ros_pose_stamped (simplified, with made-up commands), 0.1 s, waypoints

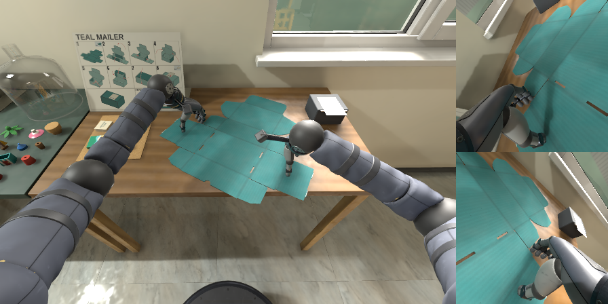R 521 -200 798, -10 -8 -99, 97 -24 -8, 73, tips 15 3 124, 22 91 125, 4 90 125, -12 91 122, -27 92 108. L 712 141 798, 3 13 -99, -71 70 8, 73, tips 15 -3 124, 21 -91 125, 4 -90 125, -12 -91 122, -27 -91 108. Base. Head 0 49. Camera 128 0 1300, 66 0 -75, 0 -100 0
right_pose: {position: {x: 0.5215, y: -0.2005, z: 0.7985}, orientation: {x: 0.785, y: 0.616, z: -0.064, w: 0.002}}
right_gripper: {position: 0.0729}
right_thumb: {thumb_x: 0.0152, thumb_y: 0.0028, thumb_z: 0.1242}
right_index: {index_x: 0.0221, index_y: 0.0913, index_z: 0.1255}
right_middle: {middle_x: 0.0040, middle_y: 0.0901, middle_z: 0.1254}
right_ring: {ring_x: -0.0124, ring_y: 0.0909, ring_z: 0.1216}
right_little: {little_x: -0.0273, little_y: 0.0921, little_z: 0.1082}
left_pose: {position: {x: 0.7120, y: 0.1407, z: 0.7980}, orientation: {x: -0.386, y: 0.920, z: 0.057, w: 0.038}}
left_gripper: {position: 0.0725}
left_thumb: {thumb_x: 0.0152, thumb_y: -0.0032, thumb_z: 0.1242}
left_index: {index_x: 0.0212, index_y: -0.0913, index_z: 0.1247}
left_middle: {middle_x: 0.0041, middle_y: -0.0902, middle_z: 0.1254}
left_ring: {ring_x: -0.0124, ring_y: -0.0909, ring_z: 0.1216}
left_little: {little_x: -0.0273, little_y: -0.0914, little_z: 0.1084}
base: {forward: 0.0000, left: 0.0000, turn_left: 0.000}
head: {pan: 0.000, tilt: 0.851}

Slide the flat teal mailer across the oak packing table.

right_pose: {position: {x: 0.5132, y: -0.2037, z: 0.7961}, orientation: {x: 0.737, y: 0.672, z: -0.070, w: 0.001}}
right_gripper: {position: 0.0707}
right_thumb: {thumb_x: 0.0153, thumb_y: 0.0029, thumb_z: 0.1243}
right_index: {index_x: 0.0211, index_y: 0.0875, index_z: 0.1255}
right_middle: {middle_x: 0.0041, middle_y: 0.0901, middle_z: 0.1254}
right_ring: {ring_x: -0.0125, ring_y: 0.0907, ring_z: 0.1216}
right_little: {little_x: -0.0271, little_y: 0.0922, little_z: 0.1085}
left_pose: {position: {x: 0.6512, y: 0.1620, z: 0.7952}, orientation: {x: -0.453, y: 0.889, z: 0.065, w: 0.027}}
left_gripper: {position: 0.0719}
left_thumb: {thumb_x: 0.0153, thumb_y: -0.0030, thumb_z: 0.1242}
left_index: {index_x: 0.0215, index_y: -0.0893, index_z: 0.1250}
left_middle: {middle_x: 0.0041, middle_y: -0.0908, middle_z: 0.1253}
left_ring: {ring_x: -0.0124, ring_y: -0.0907, ring_z: 0.1216}
left_little: {little_x: -0.0281, little_y: -0.0922, little_z: 0.1085}
base: {forward: -0.0001, left: 0.0000, turn_left: 0.000}
head: {pan: 0.006, tilt: 0.853}
